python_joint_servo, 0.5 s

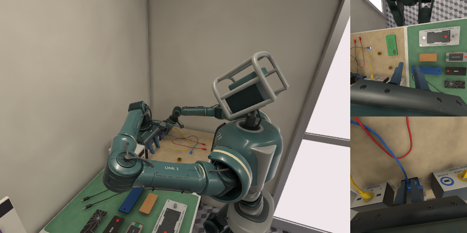R joints 73 44 -79 70 75 -63 13, 630 -297 58, 36 10 -93, -24 97 1, 12. L joints 119 50 -99 109 -52 89 -123, 372 158 288, -17 -25 -95, 2 97 -26, 28. Torso joints 424. Base. Camera -67 693 775, 48 -76 -43, -84 -54 3
right.servo_j([1.277, 0.762, -1.383, 1.220, 1.304, -1.107, 0.223])
right.gripper.move(0.012)
left.servo_j([2.069, 0.879, -1.733, 1.905, -0.913, 1.551, -2.153])
left.gripper.move(0.028)
torso.move(0.424)
base.move(0.000, 0.000, 0.000)

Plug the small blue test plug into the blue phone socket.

right.servo_j([1.274, 0.727, -1.376, 1.165, 1.299, -1.073, 0.202])
right.gripper.move(0.000)
left.servo_j([2.065, 0.875, -1.735, 1.895, -0.914, 1.553, -2.160])
